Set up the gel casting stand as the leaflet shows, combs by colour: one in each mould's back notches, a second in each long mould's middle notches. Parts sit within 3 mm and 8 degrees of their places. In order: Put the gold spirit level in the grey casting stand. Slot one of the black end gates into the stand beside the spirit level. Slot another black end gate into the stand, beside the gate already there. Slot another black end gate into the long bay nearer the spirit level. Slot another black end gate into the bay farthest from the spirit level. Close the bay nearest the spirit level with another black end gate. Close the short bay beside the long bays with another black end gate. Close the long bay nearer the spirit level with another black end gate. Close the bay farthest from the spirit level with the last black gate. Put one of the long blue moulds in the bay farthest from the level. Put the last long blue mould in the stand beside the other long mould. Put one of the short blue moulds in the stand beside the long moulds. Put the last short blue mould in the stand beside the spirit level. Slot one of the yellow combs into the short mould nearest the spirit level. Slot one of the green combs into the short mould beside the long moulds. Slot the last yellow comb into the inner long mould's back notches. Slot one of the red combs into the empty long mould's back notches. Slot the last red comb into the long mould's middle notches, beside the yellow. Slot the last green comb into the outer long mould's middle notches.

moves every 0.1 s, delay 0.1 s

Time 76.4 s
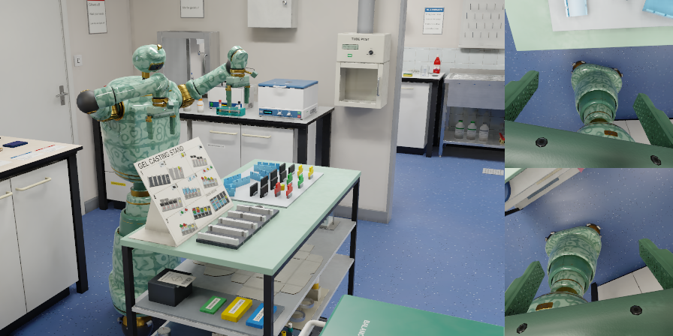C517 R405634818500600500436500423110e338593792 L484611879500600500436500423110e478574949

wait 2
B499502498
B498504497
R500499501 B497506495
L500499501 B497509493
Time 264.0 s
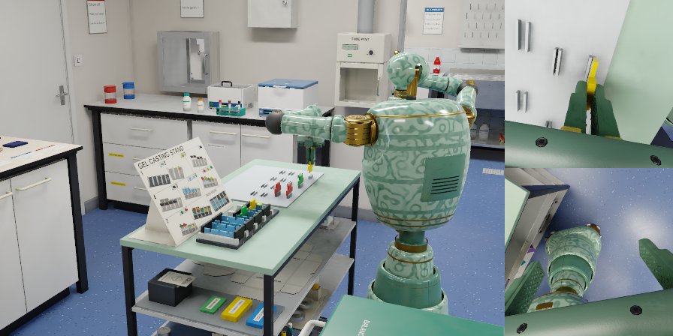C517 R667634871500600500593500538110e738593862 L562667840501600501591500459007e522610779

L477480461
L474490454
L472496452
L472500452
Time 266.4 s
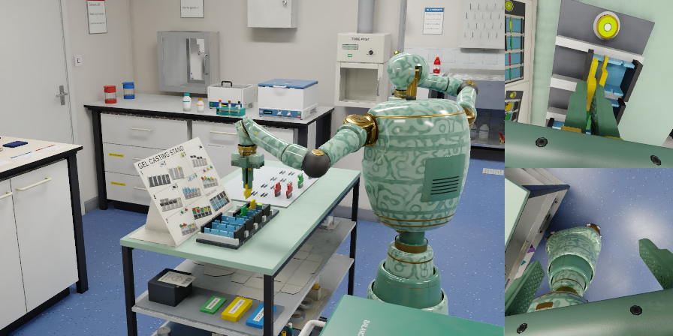C517 R667634871500600501593500538110e738593862 L491662722501600501591499459007e550627685

L472500451e496501503
L471500452e491503507
L472502454e489500508
L477506461499500501500e490500508
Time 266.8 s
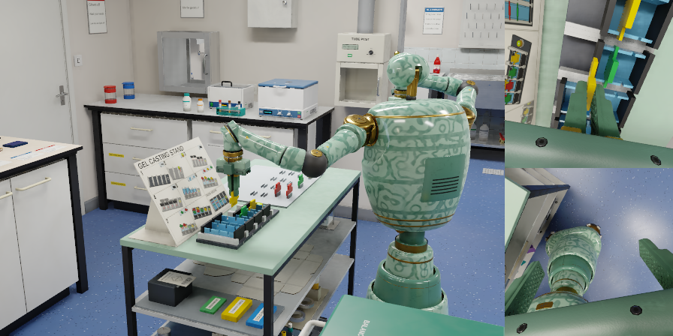C517 R667634871500600501593500538110e738593862 L479662702502600501591499459007e546627687

L483509470
L490511482
L496512491
L499507497
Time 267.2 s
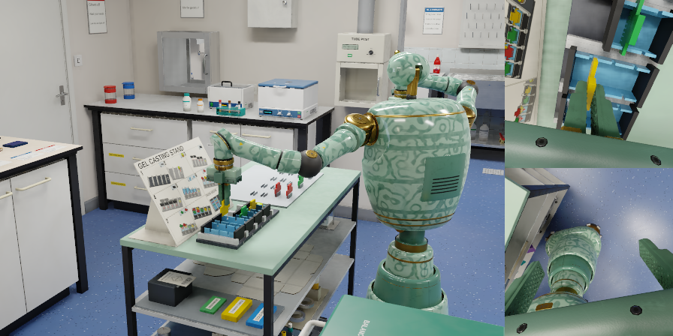C517 R667634871500600501593500538110e738593862 L475667693501600501591499459007e544629690

L500502499
hold
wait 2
L499501499500501500500
L498502499
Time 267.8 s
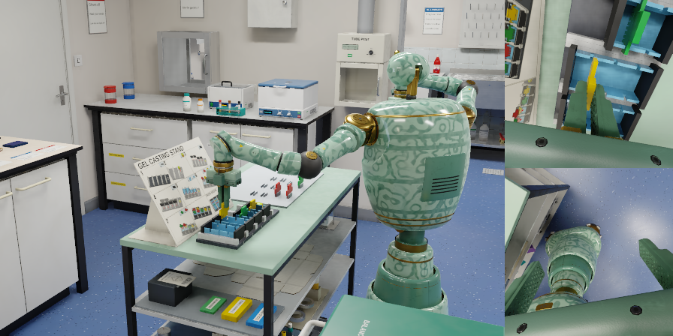C517 R667634871500600501593500538110e738593862 L474668693501600500591499458007e544630690

L499503500
L500504500
L500505500
L500505500
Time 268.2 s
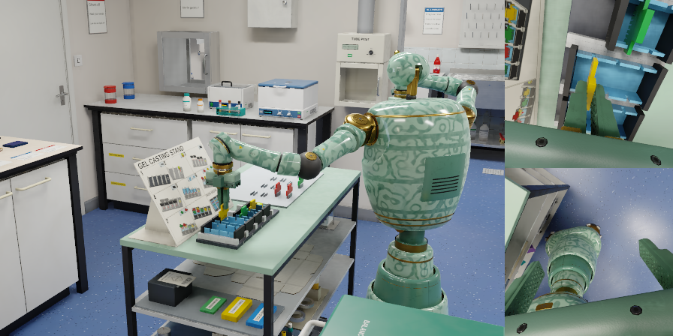C517 R667634871500600501593500538110e738593862 L474670693501600501591499458007e544630691

L500505499
L501505499500500501500
L501505500
L500504500
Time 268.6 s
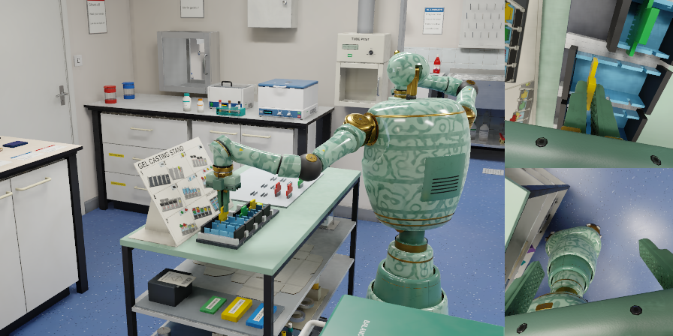C517 R667634871500600501593500538110e738593862 L474672693500600500591500458007e544632690

L500504500
L500505500
L500505500
L500505500e500506502
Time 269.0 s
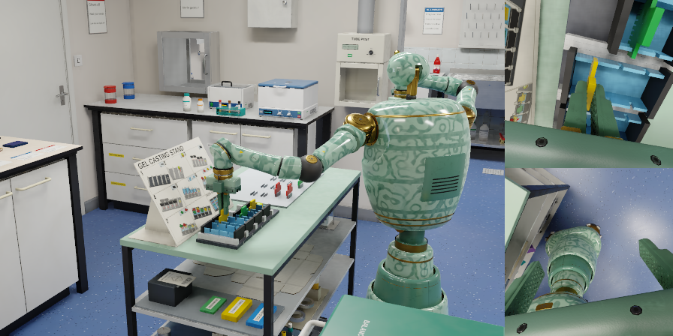C517 R667634871500600501593500538110e738593862 L474674693500600501591500458007e545633691

L500505500e500506502
L500504500e501504501
L500502499
hold
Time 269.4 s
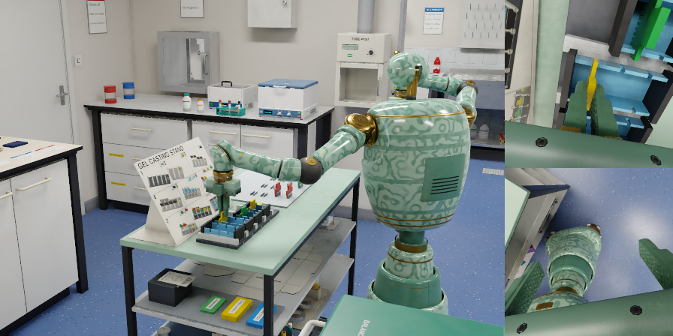C517 R667634871500600501593500538110e738593862 L474676693500600501591500458007e545635691

hold
L501500500499500500516
hold
L500500499500500500500
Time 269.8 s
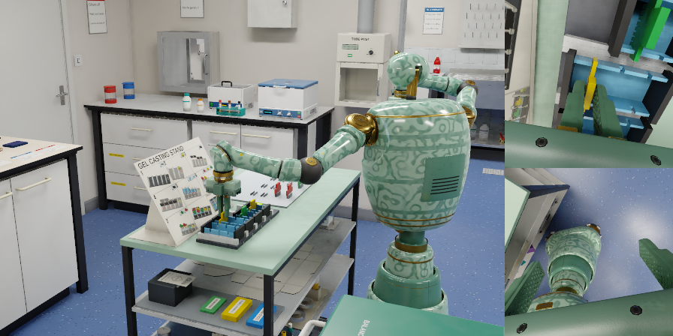C517 R667634871500600501593500538110e738593862 L474676693500600500591500458023e545635691

hold
L500499500
hold
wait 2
L500491500
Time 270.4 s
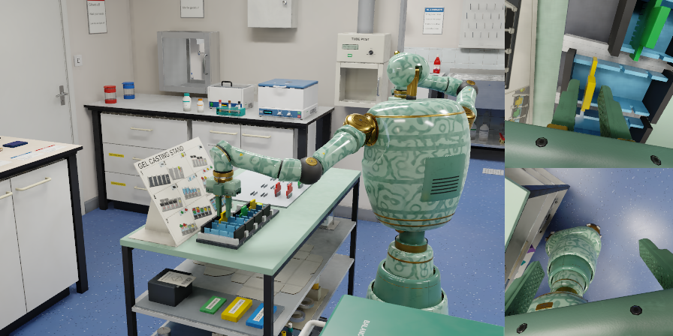C517 R667634871500600501593500538110e738593862 L474676693500600500591500458023e545635691

L502481503
L508478515
L516482529
L523489540e510494490
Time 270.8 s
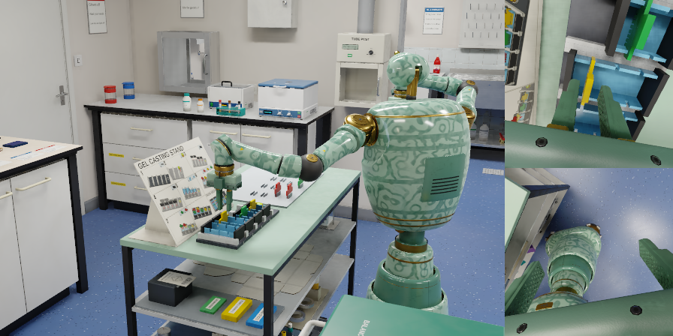C517 R667634871500600501593500538110e738593862 L476669697500600500591500458023e546630688

L526495546501499499507e511496491
L527499549e506494494
L528500549e503492496
L528500549e500492498
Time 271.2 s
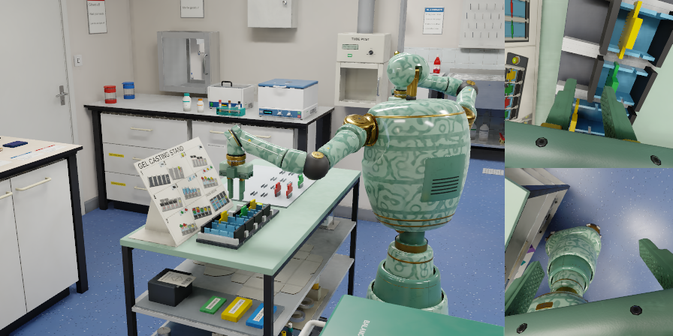C517 R667634871500600501593500538110e738593862 L487667717500600500591500458030e550628685

L529501549e496492501
L528501549e492491504
L527500549e488490507
L528500550e483492512
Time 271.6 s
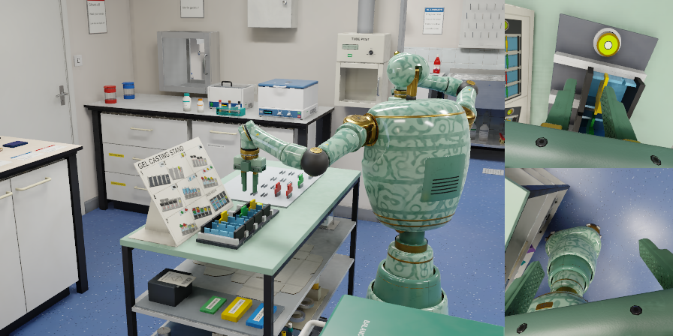C517 R667634871500600501593500538110e738593862 L499667737500600500591500458030e547624686

L528500550500500499500e479491516
L528500550e477490518
L528500549e475490523
L527499549e473491527
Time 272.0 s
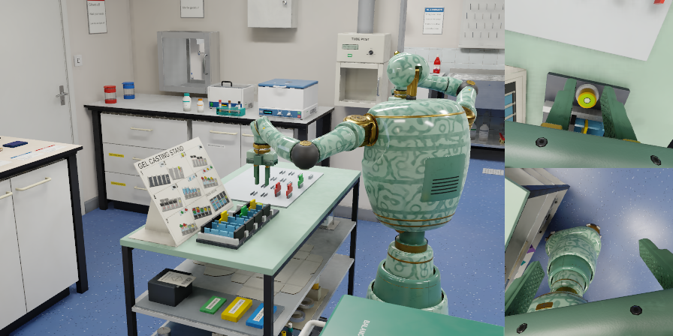C517 R667634871500600501593500538110e738593862 L510667758500600499591500458030e537619694

L527500548e473492530
L524503544
L521506537
L514509526
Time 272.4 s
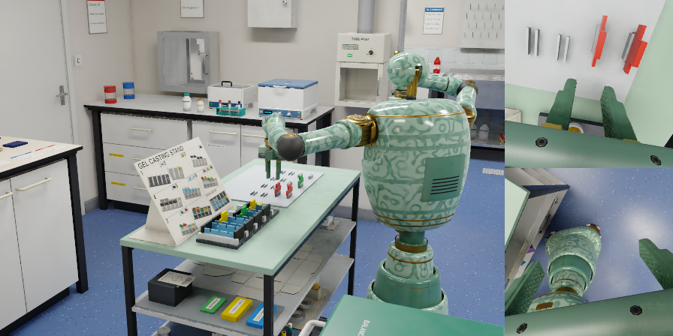C517 R667634871500600501593500538110e738593862 L521668777500600499591500458030e527616708

L508512514
L503509506
hold
hold
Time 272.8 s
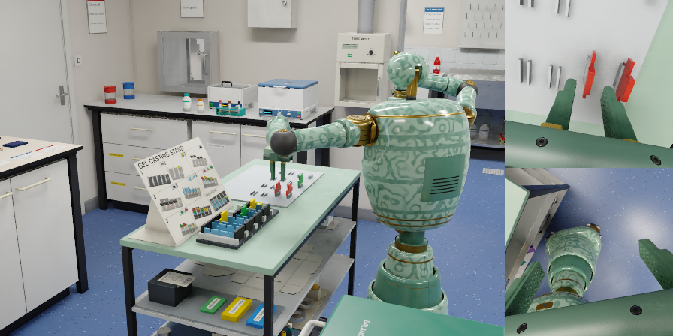C517 R667634871500600501593500538110e738593862 L524672783500600499591500458030e525616711

hold
L501503499500499500500
L501507499
L500511500501499500500
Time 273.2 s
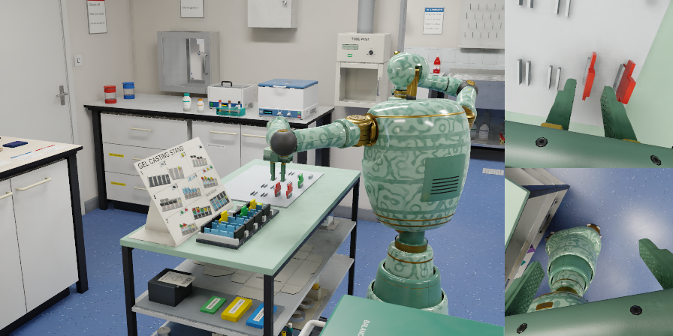C517 R667634871500600501593500538110e738593862 L524673783500600500591500459030e525616711

L500514500
L500512500
L500507500
hold
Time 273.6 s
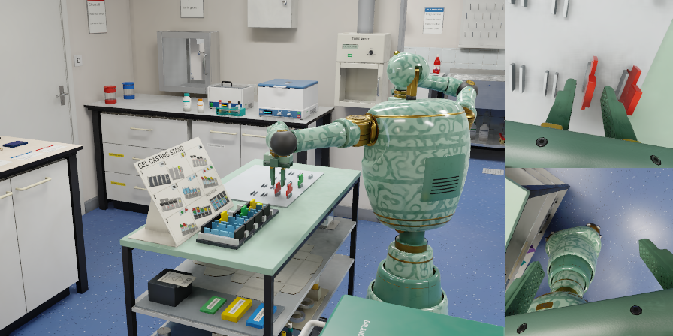C517 R667634871500600501593500538110e738593862 L524678783500600500591500460030e525616711

hold
hold
L500500500500500500470
hold
hold
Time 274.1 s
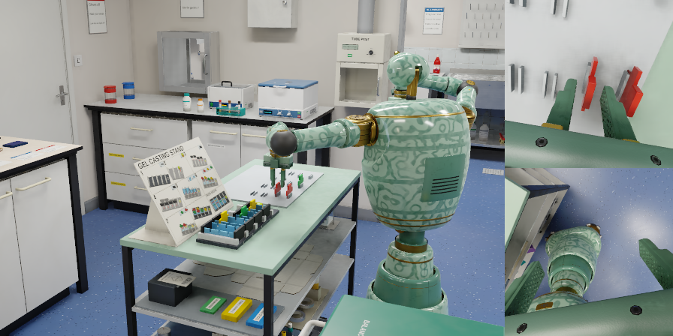C517 R667634871500600501593500538110e738593862 L524678783500600500591500460007e525616711

hold
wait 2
L500490499
L500480498
L496473491
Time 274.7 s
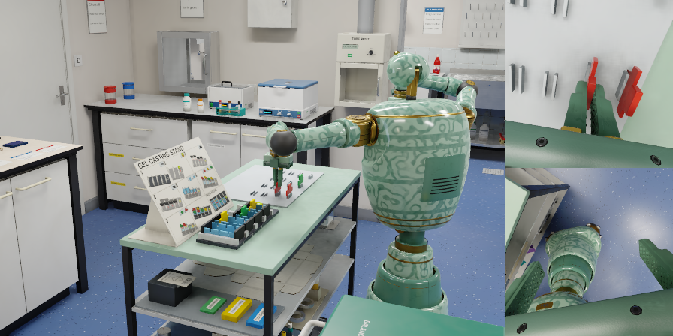C517 R667634871500600501593500538110e738593862 L524676783500600501591500460007e525615710

L491471482e509504485
L484477469e517507475
L478485458e523506470
L475491453499500500500e525507470
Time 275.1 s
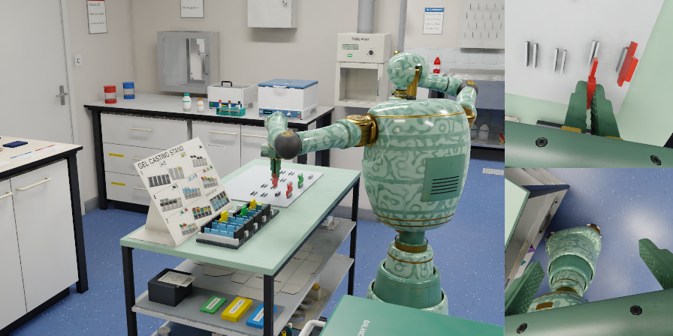C517 R667634871500600500593500538110e738593862 L519665773500600501591500460007e532617700

L474493452e525508473
L474494452e524507477
L474495451e524506478
L475495451e520507484
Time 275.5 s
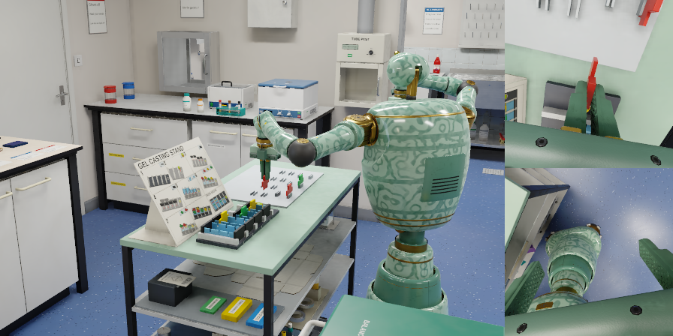C517 R667634871500600500593500538110e738593862 L508662753501600501591500459007e542621689

L474494451e517505487
L474495451499501501500e514505490
L474495451e510505494
L474495451e506506497
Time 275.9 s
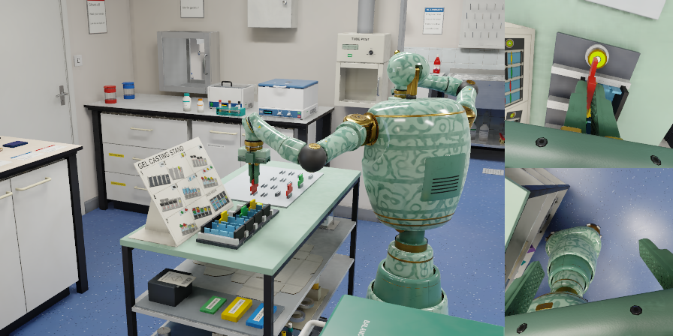C517 R667634871500600500593500538110e738593862 L497660733501600500591500459007e549623685

L474495452
L474494452e501497499
L475494452
L475494451
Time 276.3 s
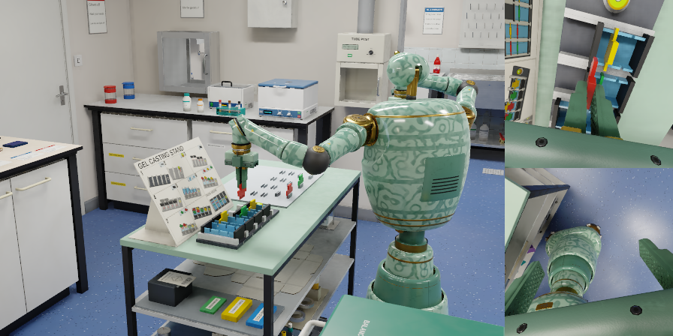C517 R667634871500600501593500538110e738593862 L486658713501600501591499459007e549623685

L474495452e490493506
L474495452e485494510
L474495451
L475502453498500502500
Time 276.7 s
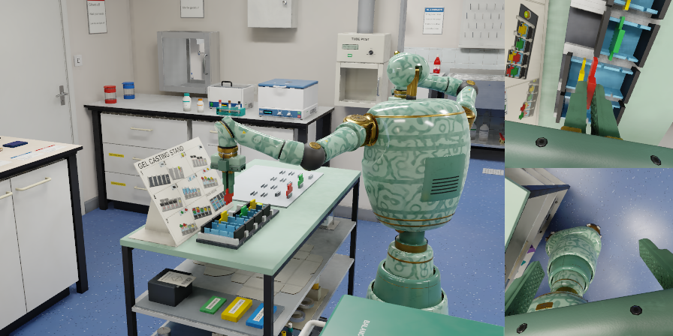C517 R667634871500600501593500538110e738593862 L475655692501600501591499459007e543621689

L477511457
L484520470498500501500
L491525482
L496522491
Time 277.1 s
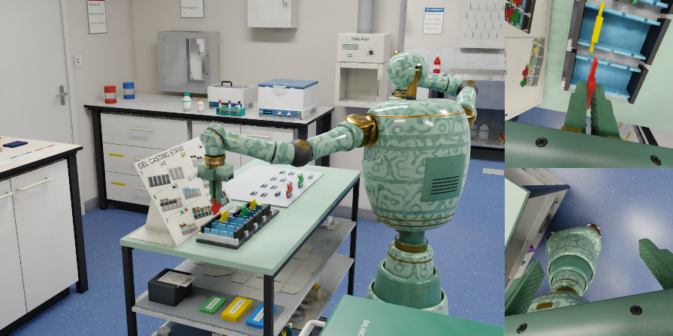C517 R667634871500600501593500538110e738593862 L467662677501600500591499459007e535621697

L498515497
L499508499
hold
hold
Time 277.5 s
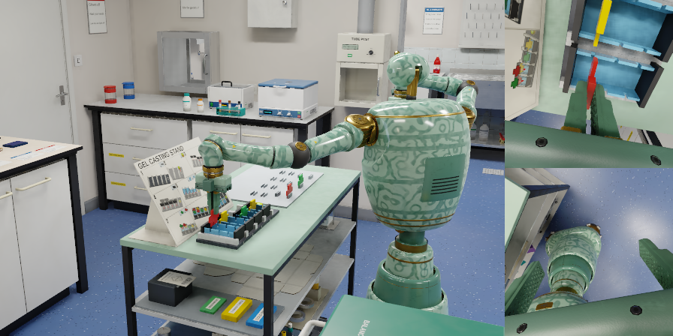C517 R667634871500600501593500538110e738593862 L467667676500600499591500459007e535623697

hold
L501500500
L500503500
L500504500
L500505501
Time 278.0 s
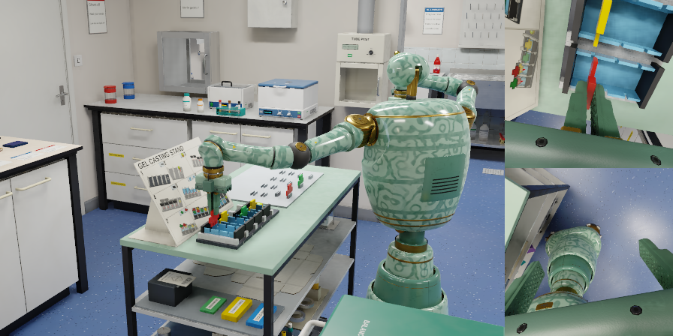C517 R667634871500600501593500538110e738593862 L467668676500600499591499459007e535623697

L500505500
L500505500
L500505500
L501505499
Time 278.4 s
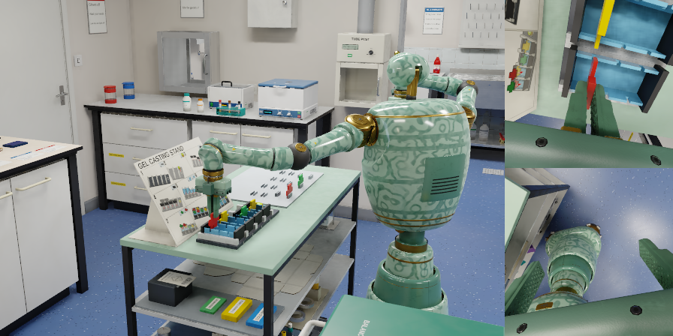C517 R667634871500600501593500538110e738593862 L467671676500600499591500458007e535624698

L501505499
L500505500
L500505500
L500504500
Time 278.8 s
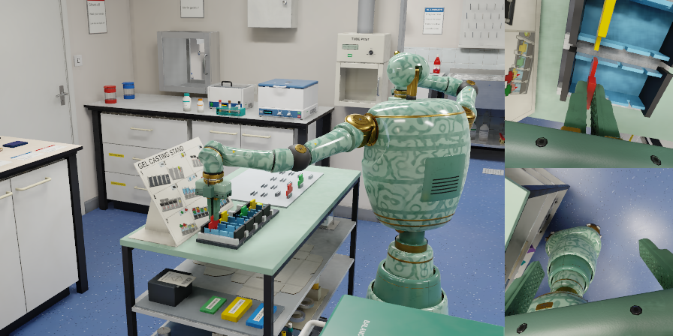C517 R667634871500600501593500538110e738593862 L467673676500600499591500459007e535625698

L501505499
L501505499
L500504500
hold
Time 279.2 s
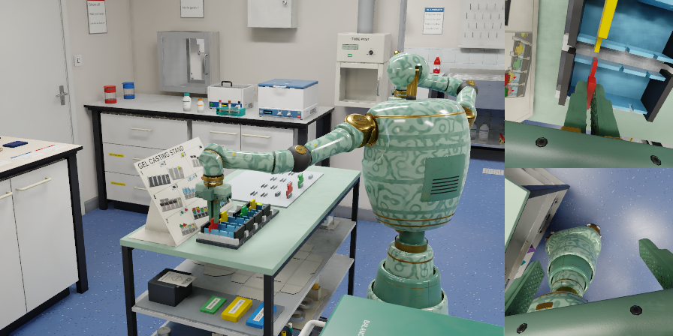C517 R667634871500600501593500538110e738593862 L467675676500600499591500458007e535626698

hold
hold
L501499500500500500516
hold
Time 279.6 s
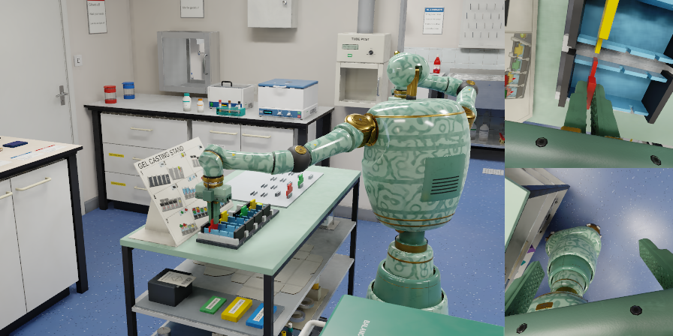C517 R667634871500600501593500538110e738593862 L467675676500600499591499458021e535626697

L500500499
hold
hold
hold
